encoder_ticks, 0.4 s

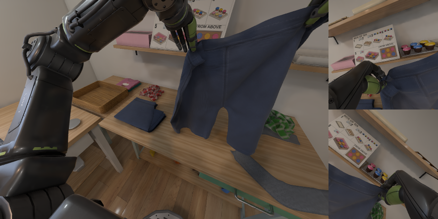R joints -21 145 63 91 95 -67 54, 508 -166 1406, 43 0 -90, 90 -1 43, 0, tips 15 40 125, 22 51 126, 5 51 126, -12 47 122, -28 49 109. L joints 118 34 -72 103 66 -89 87, 516 77 1329, 41 -31 -86, -91 -25 -34, 0, tips 14 -48 123, 21 -63 125, 4 -62 125, -13 -57 122, -28 -59 110. Torso joints 428. Base. Head 20 40. Camera 102 29 1407, 72 26 -65, 34 -94 0
1812,3700,2759,3085,3133,1290,2668,0,15,40,125,22,51,126,5,51,126,-12,47,122,-28,49,109,3396,2435,1227,3219,2802,1036,3037,0,14,-48,123,21,-63,125,4,-62,125,-13,-57,122,-28,-59,110,428,0,0,2048,2277,2504

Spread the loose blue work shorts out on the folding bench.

1813,3700,2760,3085,3133,1290,2667,0,19,75,107,18,30,116,5,40,121,-12,47,122,-28,49,109,3325,2451,1236,3285,2753,1066,3196,0,19,-75,107,20,-45,119,5,-54,122,-13,-58,122,-28,-60,110,428,0,0,2048,2276,2504
